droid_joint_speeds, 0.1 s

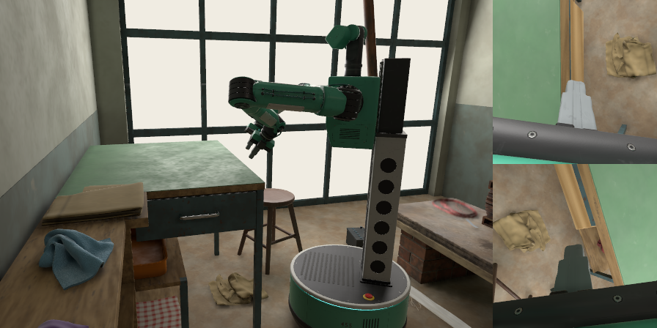R joints 91 54 -109 117 73 -38 -47, 564 -149 833, 33 49 -81, 80 30 51, 0. L joints 98 27 -118 130 -140 71 43, 494 48 834, 57 -15 -81, -81 -29 -51, 0. Torso joints 552. Base. Camera 69 1697 1225, 26 -93 -25, -96 -27 1

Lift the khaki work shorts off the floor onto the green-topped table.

[0.00, -0.01, 0.00, -0.01, 0.01, 0.00, -0.01, 1.00, 0.00, 0.00, 0.00, -0.01, 0.00, -0.01, -0.01, 1.00, 0.000, -0.158, 0.237, -0.51]
